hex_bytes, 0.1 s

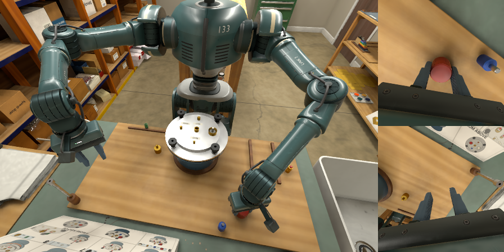R -288 452 285, 1 100 0, -87 1 -50, 37. L 177 641 194, 1 100 0, -98 1 -17, 40. Base. Camera 676, -1 74 68, 100 1 0

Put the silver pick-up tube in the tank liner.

7CE926813800800800A8D800800800800800800ADF800800800
